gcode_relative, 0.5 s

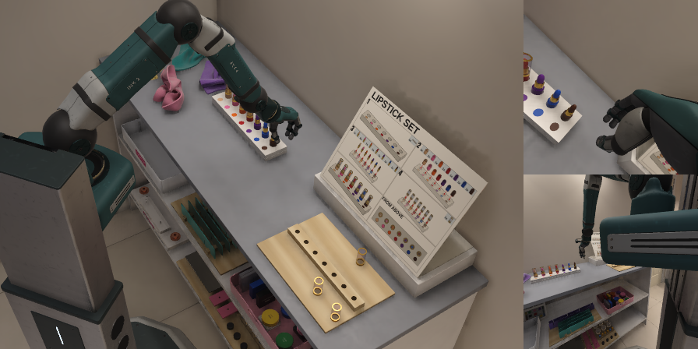R 562 -331 125, 2 -1 -100, 81 -58 2, 26, tips 15 26 125, 24 67 126, 6 67 126. Base. Camera -798 -753 1401, 66 24 -71, 35 -94 1

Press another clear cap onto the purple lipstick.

G91 G1 X-78.2 Y-90.9 Z-9.7 A0.3 B0.0 C-11.4 S25.6
